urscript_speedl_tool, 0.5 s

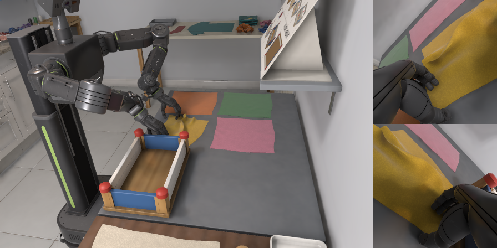R -172 701 1046, 1 100 0, 96 -1 -27, 44, tips 12 11 105, 18 68 105, 4 68 105, -11 68 102, -23 70 92. L -124 701 1221, 2 100 0, -98 2 20, 43, tips 13 -11 105, 18 -68 105, 4 -67 105, -11 -68 102, -23 -70 92. Base. Camera 713, -4 52 85, 100 7 0

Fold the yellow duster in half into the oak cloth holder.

speedl(in_tool([-0.001, 0.013, 0.000, 0.03, 0.00, 0.00]), a=5) # right
rq_move(161) # right
set_thumb([-0.002, 0.016, 0.000]) # right
set_index([0.000, -0.017, 0.000]) # right
set_middle([0.000, -0.015, -0.001]) # right
set_ring([0.000, -0.019, 0.000]) # right
set_little([0.001, -0.021, -0.001]) # right
speedl(in_tool([-0.001, -0.014, -0.001, -0.02, 0.01, 0.00]), a=5) # left
rq_move(166) # left
set_thumb([0.000, -0.019, -0.001]) # left
set_index([0.000, 0.019, 0.000]) # left
set_middle([0.000, 0.017, 0.000]) # left
set_ring([0.001, 0.019, 0.000]) # left
set_little([-0.001, 0.023, -0.001]) # left
set_base([0.000, 0.000, 0.000])
